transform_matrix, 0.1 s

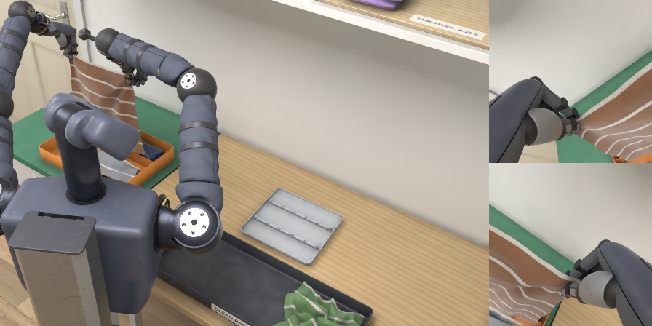R 641 72 348, 12 10 -99, 92 -38 7, 0, tips 14 45 125, 20 55 127, 3 49 126, -12 47 122, -28 49 110. L 760 296 348, 12 -7 -99, -87 48 -14, 0, tips 16 -47 124, 23 -55 127, 3 -45 124, -12 -47 122, -28 -49 109. Camera -746 -367 1183, 78 5 -62, 10 -99 5
right matrix: 0.365 0.924 0.117 0.641 0.921 -0.376 0.101 0.072 0.137 0.071 -0.988 0.348; gripper: 0.000; thumb: 0.014 0.045 0.125; index: 0.020 0.055 0.127; middle: 0.003 0.049 0.126; ring: -0.012 0.047 0.122; little: -0.028 0.049 0.110
left matrix: -0.483 -0.867 0.122 0.760 -0.876 0.478 -0.068 0.296 0.000 -0.140 -0.990 0.348; gripper: 0.000; thumb: 0.016 -0.047 0.124; index: 0.023 -0.055 0.127; middle: 0.003 -0.045 0.124; ring: -0.012 -0.047 0.122; little: -0.028 -0.049 0.109

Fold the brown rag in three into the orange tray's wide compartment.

right matrix: 0.365 0.923 0.117 0.641 0.921 -0.377 0.101 0.072 0.137 0.071 -0.988 0.348; thumb: 0.020 0.081 0.107; index: 0.019 0.033 0.117; middle: 0.005 0.039 0.120; ring: -0.012 0.048 0.122; little: -0.028 0.050 0.109
left matrix: -0.483 -0.867 0.122 0.760 -0.875 0.478 -0.068 0.296 0.000 -0.140 -0.990 0.348; thumb: 0.020 -0.080 0.107; index: 0.019 -0.031 0.116; middle: 0.005 -0.039 0.120
